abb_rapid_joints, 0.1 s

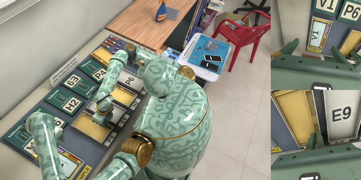R joints 127 -12 -92 96 -104 99 -105, 370 136 871, 0 0 -100, 3 -100 0, 9. L joints 165 78 -120 114 164 -140 90, 432 402 978, -1 1 -100, 0 -100 -1, 110. Torso joints 144. Base. Camera 31 617 1898, 24 -58 -78, -86 -50 11
T_ROB_R: MoveAbsJ [126.7,-12.0,-92.5,95.7,-103.7,98.7,-105.5], vmax, fine, tool0;
T_ROB_R: g_MoveTo 8.7;
T_ROB_L: MoveAbsJ [164.7,77.5,-119.8,114.1,164.2,-139.5,90.5], vmax, fine, tool0;
T_ROB_L: g_MoveTo 110.0;
Set_torso [144.3];
Set_base [0.0,0.0,0.0];

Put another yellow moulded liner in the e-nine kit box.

T_ROB_R: MoveAbsJ [127.9,-5.5,-92.5,99.4,-102.8,99.5,-107.9], vmax, fine, tool0;
T_ROB_R: g_MoveTo 9.3;
T_ROB_L: MoveAbsJ [164.6,77.5,-119.8,114.1,164.2,-139.4,90.4], vmax, fine, tool0;
Set_base [0.2,0.2,0.0];
